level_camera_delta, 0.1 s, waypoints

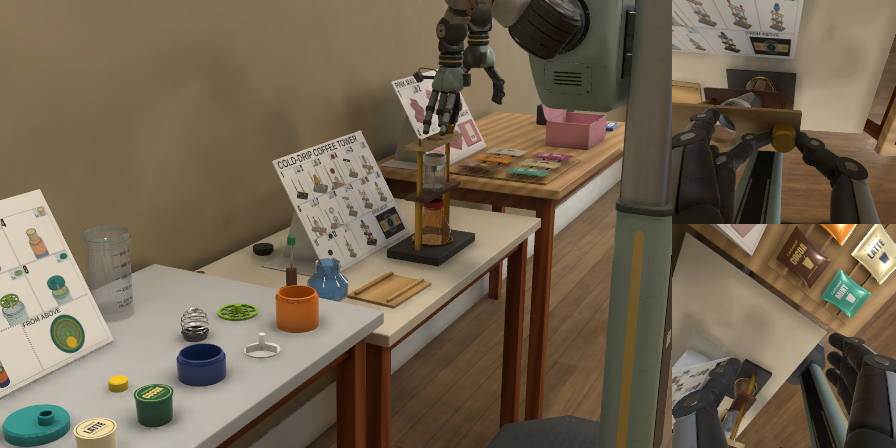R 387 401 2550, 1 100 -1, 99 0 15, 100, tips 0 -59 145, 23 58 147, 0 58 147, -23 57 147. L 277 426 2282, -1 100 -1, 52 2 85, 21, tips 0 20 144, 23 -78 145, 0 -19 146, -23 -84 143. Base. Camera 732, 0 29 96, 100 1 0

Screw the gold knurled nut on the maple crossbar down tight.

R500500500500500499501i500499500m500500500r500500500 L499499501500530500485t500481492i500500500m500527488r500496498 B500500500
